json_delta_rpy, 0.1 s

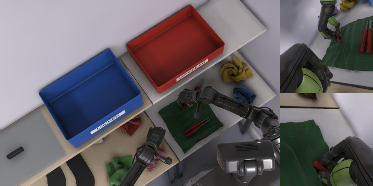R 489 -97 25, 0 -1 -100, 83 56 0, 7, tips 15 35 124, 22 58 126, 4 57 125, -12 52 121, -28 54 110. L 405 102 89, 15 -21 -97, -55 79 -25, 0, tips 21 -44 80, 17 -48 125, 7 -44 75, -10 -40 66, -22 -38 60. Base. Camera -57 321 1932, 36 -13 -92, -55 -83 -10

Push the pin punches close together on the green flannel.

{"right": {"position": {"x": -1.9, "y": 3.7, "z": -0.2}, "grip": 0.00}}
